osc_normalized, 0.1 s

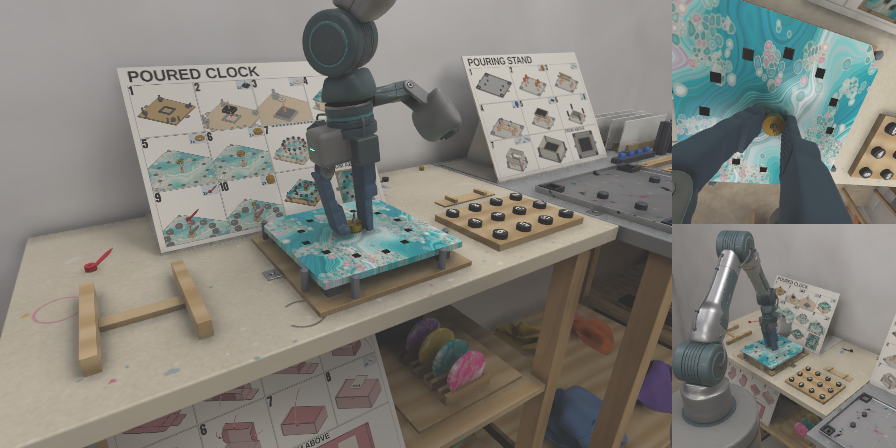R 580 23 39, -6 -11 -99, -44 -89 13, 26. Base. Camera 253 497 280, 57 -72 -39, -79 -62 -2

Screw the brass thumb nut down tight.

[-0.006, 0.016, 0.000, -0.002, -0.002, -0.333, 0.99, 0.000, 0.000, 0.000]
